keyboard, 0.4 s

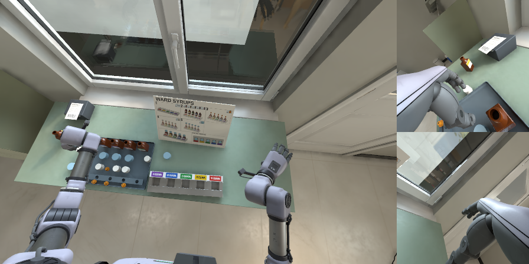R 326 671 142, 42 85 33, 49 -52 70, 96, tips 15 -12 123, 26 105 124, 5 106 125, -16 106 122, -40 102 103. L -608 773 235, 0 100 0, 99 0 -14, 58, tips 15 -10 124, 24 -83 126, 5 -83 125, -11 -40 66, -27 -38 60. Base. Camera 916, 0 93 36, 100 0 0

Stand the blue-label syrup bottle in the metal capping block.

B 0 -58 0.1
